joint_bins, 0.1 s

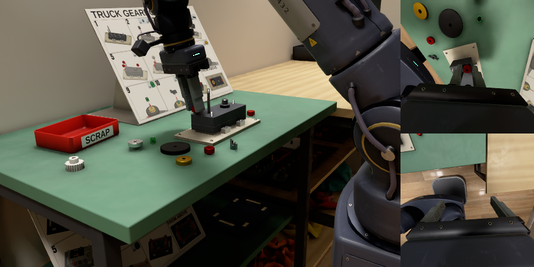R joints -16 -18 -4 108 -21 94 12, 266 -276 217, 0 0 -100, 0 -100 0, 110. L joints -8 38 13 81 -16 75 -82, 490 86 67, -15 -14 -98, 94 -33 -10, 24. Torso joints 395. Camera -22 703 263, 60 -74 -31, -78 -62 -3

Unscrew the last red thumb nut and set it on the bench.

128 128 128 128 128 128 128 255 134 129 137 128 123 129 91 55 128
